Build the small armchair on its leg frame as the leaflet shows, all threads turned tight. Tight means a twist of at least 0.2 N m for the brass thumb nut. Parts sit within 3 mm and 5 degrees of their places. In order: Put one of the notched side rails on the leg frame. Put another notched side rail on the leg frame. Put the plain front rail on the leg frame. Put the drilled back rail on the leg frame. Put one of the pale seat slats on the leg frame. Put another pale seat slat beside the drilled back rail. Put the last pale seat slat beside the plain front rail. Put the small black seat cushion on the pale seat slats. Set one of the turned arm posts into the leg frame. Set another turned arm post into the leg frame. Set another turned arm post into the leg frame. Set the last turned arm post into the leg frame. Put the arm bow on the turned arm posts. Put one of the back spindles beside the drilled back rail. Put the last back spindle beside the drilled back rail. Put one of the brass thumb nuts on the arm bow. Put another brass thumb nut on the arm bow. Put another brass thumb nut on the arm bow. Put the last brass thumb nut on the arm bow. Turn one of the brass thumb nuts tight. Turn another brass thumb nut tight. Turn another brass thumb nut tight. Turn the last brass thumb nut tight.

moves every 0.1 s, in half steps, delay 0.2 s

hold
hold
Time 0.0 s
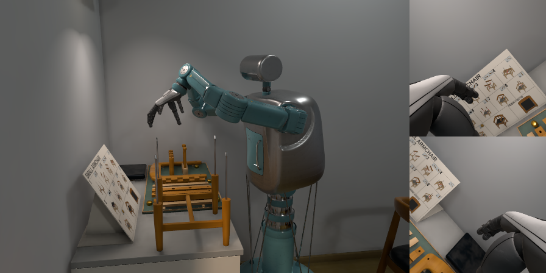C513 R456563681500600500403500476096t515488623i523605624m506606625e495567734 L458562590500600500597500524096t515512623i523394624m506394625e523539539

Li501500500
Li502500500m501500500
Li502500500m502500500
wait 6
Ri501500500
Ri502500500m501500500
Rm502500500
Rm502500500
hold
Ri501500500
hold
Ri500498501 Li501502501
R502482500500496500500t500505501i500491501m500494500 L503484495506502499500t500495501i501509501m500506500
R505456497500488500500t500511501i500486501m500488500e496466499 L509462486513506495500t500489501i500514501m500512500
R509424494500480500500t500512501i500488500m500488500e493440496 L520448471523510493500t500488501i500512500m500512500
R511402493500474500500t500513500i500490500m500488500e494422491 L531448456531514491500t500487500i500510500m500512500
R510390491500470500500t500512500i500489500m500488500e494414483 L538460444535516490500t500488500i500511500m500512500
R510388491500470500500t500512500i500489500m500488500e500410482 L543478438535516490500t500488500i500511500m500512500
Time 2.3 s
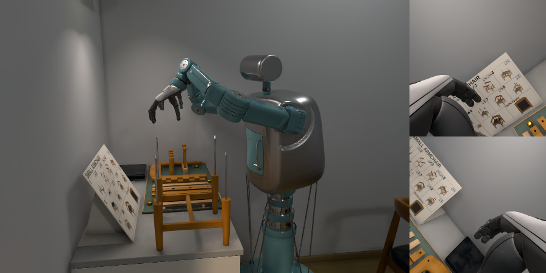C513 R457555680500600500405500468081t515498624i524592626m506596625e494560734 L461555587503600509598495520081t515502624i524408626m506404625e525538536

R512388491500470500500t500512500i500489500m500488500 L548500433534516488500t500488500i500511500m500512500
R512388491500470500500t500511500i500495500m500489500e510408473 L551514428534516488500t500489500i500512500m500512500
R510402491500472500500t500503500i500495500m500495500e517416477 L556528423534516488500t500490500i500512500m500512500
R507420494499478502500t500502500m500497500e518430481 L559540420534516488500t500491500i500513500m500512500
R505448497499486502500t500502499i500497499m500498499e513456487 L553542430531514491500t500490500i500512500m500512500
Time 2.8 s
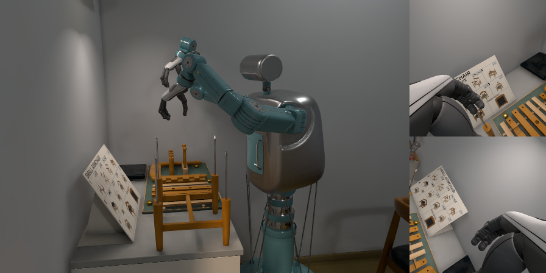C513 R460526678501600500417501444046t515516624i524577626m506577625e494537728 L473551572516591538598482502045t515484624i524425626m506423625e537546520

Rt501514498i499493499m500492498 L544536442525512492500t500490500i500507500m500511500
R500498502t500501500i500499500m500499500 L528524463515508494500t500489500i500505500m500505500
Rt500508499i500496500m500496500 L510510483507504496500t500497499i500504499m500502499
R499500502t499495501i501504500m500504501 Lt501485495i498509497m500508497
Lt500498500i500501500m500501500
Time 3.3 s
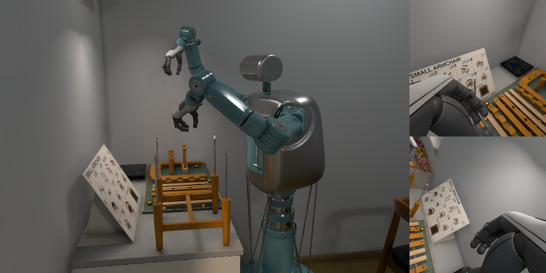C513 R461514677500600500424500435031t516525623i523570625m506570624e497527725 L486559556527578556596477486014t515469625i524440626m506440626e552559508

Lt501490497i499504498m500504498
L500500500t499505502i501496501m500497501 B500501500
Lt499503502 B501508502
Lt499505502 B501520506
B502534510
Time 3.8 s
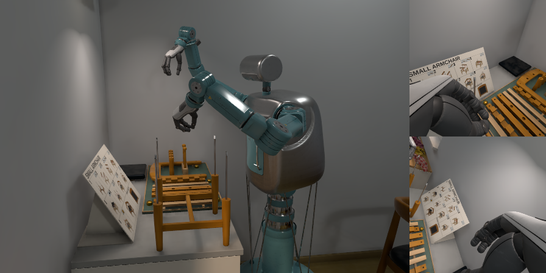C513 R461514677500600500424500435039t515520624i524574625m506574625e497527725 L486560556528578557596476485000t516460622i523446624m506444624e552559508

B502546514
B503555516
B503560517
B503561518
B503559518
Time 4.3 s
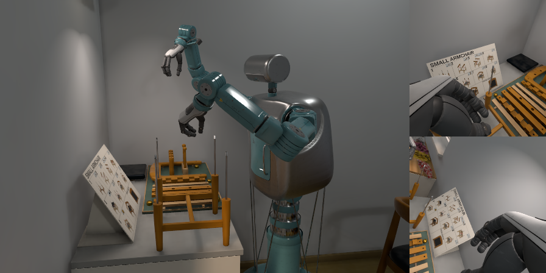C513 R463514653500600500427500432039t515520624i524574625m506574625e497527702 L493559532526578557596476489008t515465624i524442625m506441625e562559487

B503554516
B503547514
B502536511
B501523507
B500509503
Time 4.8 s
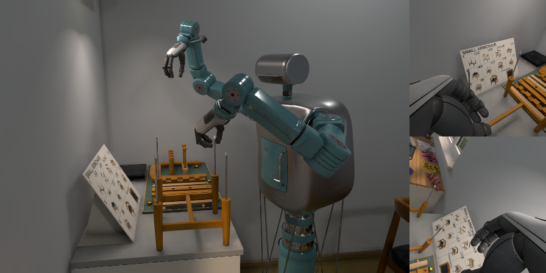C513 R469514613500600500431500427039t515520624i524574625m506574625e500527665 L507560496522577559597476495008t515465624i524442625m506441625e578559455

hold
hold
hold
hold
hold
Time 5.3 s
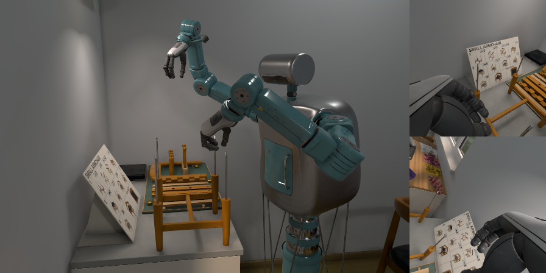C513 R470514607500600500432500427039t515520624i524574625m506574625e501527658 L509559490521578559597476496008t515465624i524442625m506441625e581559449

hold
R500526500500496500500t500503500i500499500m500498500e504514524 L513512487508504498500
R499554496500490500500t501504500m500499500e506528544 L530524468519508495500
R497582495500484500500t501514497i499494499m500494498e507544554 L543536455530512495500
R497598495500480500500t500501500i500497500m500498500e504560552 L550540449532514495500
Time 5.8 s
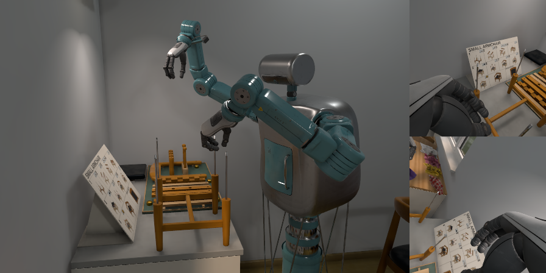C513 R471516607500600500433500426039t515521624i524574625m506574625e501528660 L510560488522576561597476495008t515465624i524442625m506441625e582560449

R497606495500478498500t500507499i499497500m500496500 L544538453529514493500
R497606495500478498500t500494501i500501501m500501501 L535528465521510495500
R497606495500480500500 L520516481512506497500
R497606495500480500500
R497606495500478498500
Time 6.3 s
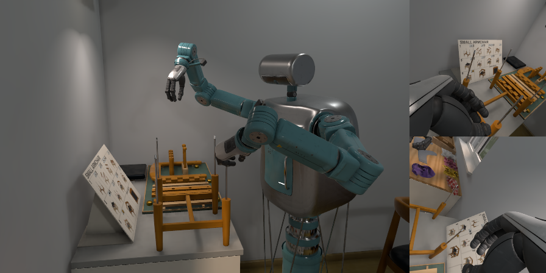C513 R470541605500600500447500415027t515528624i523570625m506569625e502543672 L522569477533558575594475478008t515465624i524442625m506441625e593567446

R495608495500478498500
R497608495498478500500
R497606495500478500500
R497606495500478500500
R497606495500480500500
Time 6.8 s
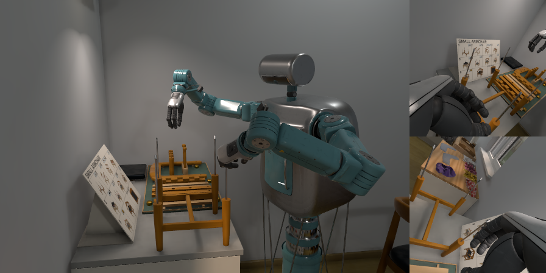C513 R469569603500600500464500407033t515523624i524571625m506571625e506557680 L523569477534557575594475477008t515465624i524442625m506441625e593567446

R497606495500480500500
R497606495500478500500
R497608495500478500500
R497608495500480500500e503530497
R497606495500480500500e500530492
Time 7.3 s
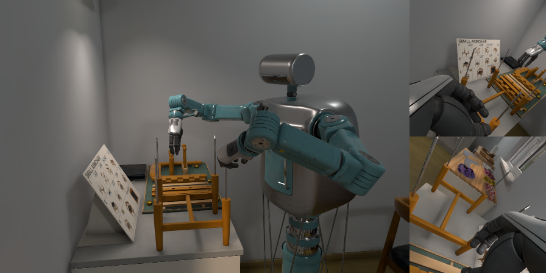C513 R468597602500600500483500401033t515523624i524571625m506571625e508567683 L523569477534557575594475477008t515465624i524442625m506441625e593567446

R497606495500478500500e497534486
R497608495500478500500
R497602495500480500500
R499586494500484500500
R499564496500488502500
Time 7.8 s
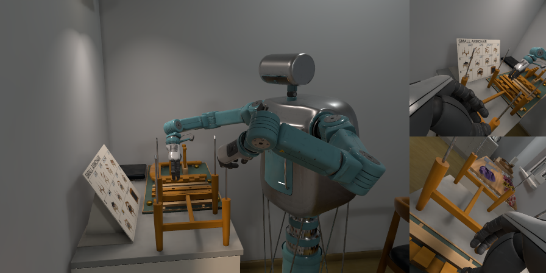C513 R467625601501600500502500400033t515523624i524571625m506571625e508576680 L523569477534557575594475477008t515465624i524442625m506441625e593567446

R498536499
R500512500500498500500
R500500500
hold
hold
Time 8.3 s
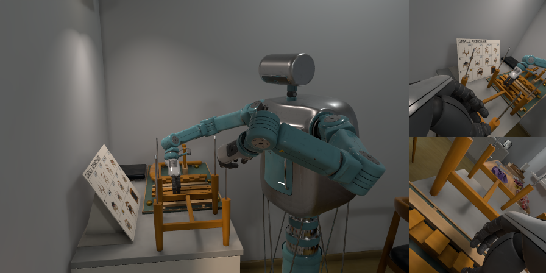C513 R467640600500600500512500401033t515523624i524571625m506571625e507583676 L523569477534557575594475477008t515465624i524442625m506441625e593567446

R500512500
R500524500
R502530500
R502528500t500497500i500503500m500503500
R501518498t500491500i500508500m500509500
R499506496i500508500
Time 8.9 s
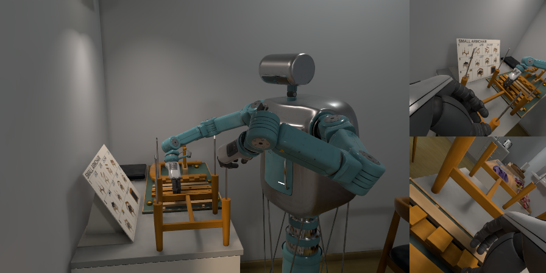C513 R467643600500600500512500401033t515523624i524571625m506571625e508584676 L523569477534557575594475477008t515465624i524442625m506441625e593567446

R499500496
R500500498t500496500
R500500498
R501500496t500499500
hold
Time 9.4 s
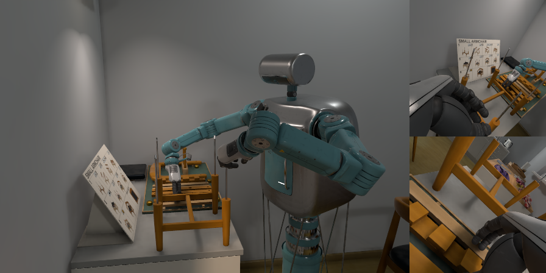C513 R467646599500600500512500401050t515515624i524579626m506580625e507585675 L523569477534557575594475477008t515465624i524442625m506441625e593567446

Rt500504500i500497500m500497500
Rt500505500i500495500m500495500
Rt500505500i500495500
R499500502t500504500i500495500m500495500
R499500504t500504500i500496500m500495500
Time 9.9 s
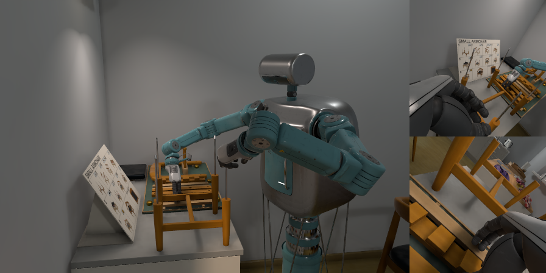C513 R467646598500600500512500401046t515516624i524577626m506577625e507585674 L523569477534557575594475477008t515465624i524442625m506441625e593567446

R499500504t500504500i500497500
R501500504t500501500m500499500
R499500504t500509499i500495499m500496499
Rt501516497i499491498m500492498
R500504502t501518496i499491498m500491498
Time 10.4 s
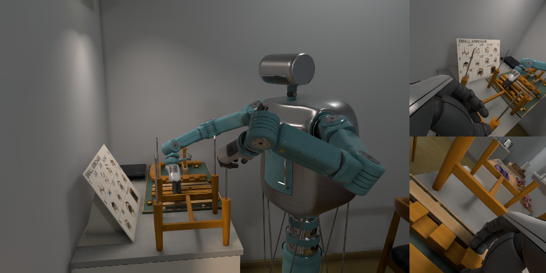C513 R467646599500600500512500401035t515521624i524571626m506571625e508585675 L523569477534557575594475477008t515465624i524442625m506441625e593567446

R500506502t499496501i500503501m500503501
R500506502t500504499i500499500m500498500
Rt501514497i500494499m500494498
Rt502522493i499489497m500489496
hold
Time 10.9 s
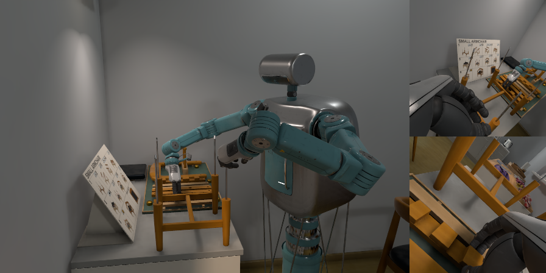C513 R467646600500600500512500401028t515526624i523569625m506569625e508585675 L523569477534557575594475477008t515465624i524442625m506441625e593567446

Rt502521493i499488497m499489496
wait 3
R500474500
R500442500
R500410502e495460515
R500394502e495454515
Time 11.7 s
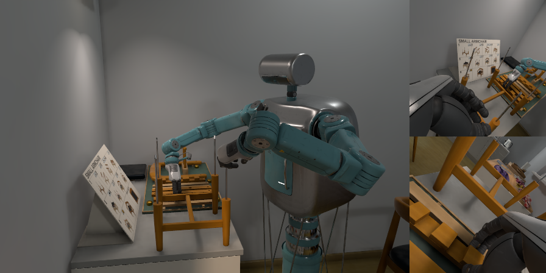C513 R467643600500600500512500401025t516528624i524567625m506568625e508585675 L523569477534557575594475477008t515465624i524442625m506441625e593567446

R500386502498500500500
R500386500
R501388496
R502388491
R502388483
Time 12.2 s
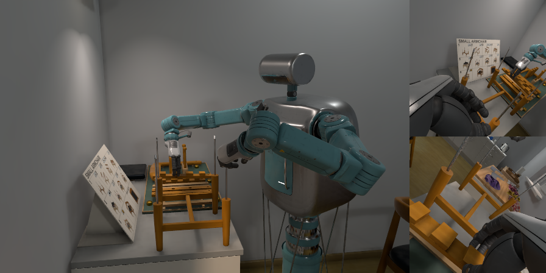C513 R467615600499600499512499401025t516528624i524567625m506568625e507575679 L523569477534557575594475477008t515465624i524442625m506441625e593567446

R503390477
R505392468e471458466
R508394463e470454460
R508396457e468454450
R507400451e468454442
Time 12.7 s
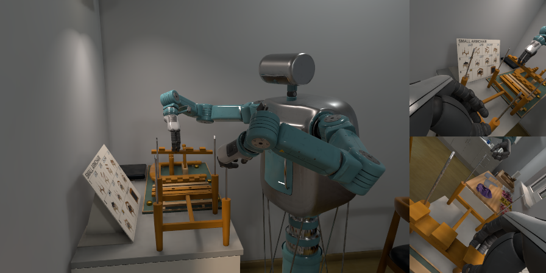C513 R468586594500600499512499401025t516528624i524567625m506568625e501566673 L523569477534557575594475477008t515465624i524442625m506441625e593567446

R508402445
R510408438500500500500
R512418427
R513428415
R514446404
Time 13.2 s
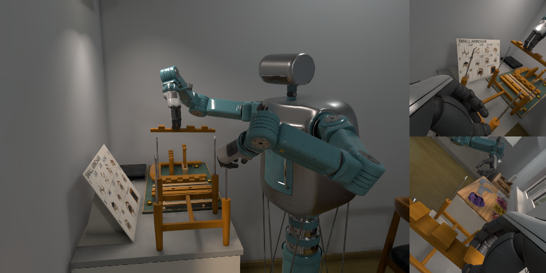C513 R471561580500600500512500401025t516528624i524567625m506568625e493553658 L523569477534557575594475477008t515465624i524442625m506441625e593567446

R516464395
R515486392e498472412
R517502391e503478417
R515516392e508488420
R517522391
